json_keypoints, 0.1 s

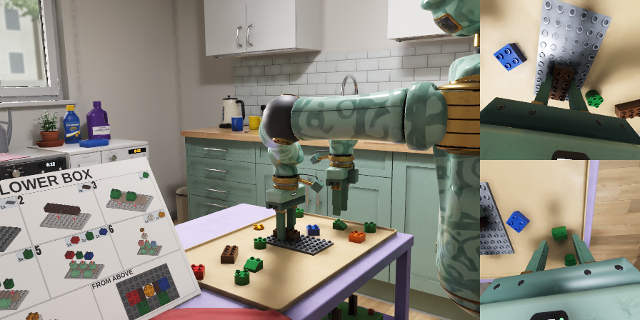R 440 -179 62, 1 1 -100, 5 -100 -1, 48. L 523 -12 27, 1 0 -100, 13 99 0, 31. Base. Camera -2 983 401, 55 -82 -16, -83 -55 -3
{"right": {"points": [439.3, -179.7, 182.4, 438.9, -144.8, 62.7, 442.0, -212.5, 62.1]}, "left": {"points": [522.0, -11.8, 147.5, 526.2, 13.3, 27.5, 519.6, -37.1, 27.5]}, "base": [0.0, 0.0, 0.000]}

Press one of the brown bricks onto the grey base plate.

{"right": {"points": [442.1, -180.1, 181.7, 441.4, -145.1, 62.0, 444.4, -212.8, 61.5]}, "left": {"points": [522.9, -11.6, 136.1, 524.9, -0.5, 16.2, 522.3, -20.8, 16.0]}, "base": [0.1, 0.1, 0.000]}
